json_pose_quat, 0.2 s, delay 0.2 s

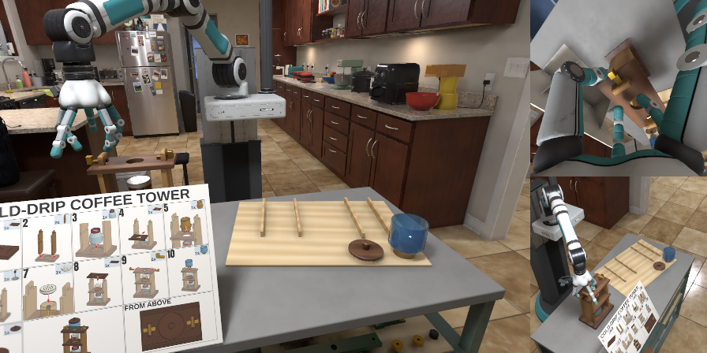R 604 -385 311, 0 0 -100, 4 100 0, 62, tips 0 -39 146, 113 -37 129, 23 32 147, -23 31 147, -113 -37 129. Base. Camera 1380 -133 502, -91 19 -37, 21 98 -2
{"arm": {"position": [0.604, -0.385, 0.311], "rotation": [0.002, -0.018, -1.000, 0.001], "gripper": 0.062, "thumb": [0.000, -0.039, 0.146], "index": [0.113, -0.037, 0.129], "middle": [0.023, 0.032, 0.147], "ring": [-0.023, 0.031, 0.147], "little": [-0.113, -0.037, 0.129]}, "base": [0.000, 0.000, 0.000]}

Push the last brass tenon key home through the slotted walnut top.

{"arm": {"position": [0.604, -0.384, 0.303], "rotation": [0.002, -0.016, -1.000, 0.000], "gripper": 0.063, "index": [0.112, -0.036, 0.130], "ring": [-0.022, 0.031, 0.147]}}
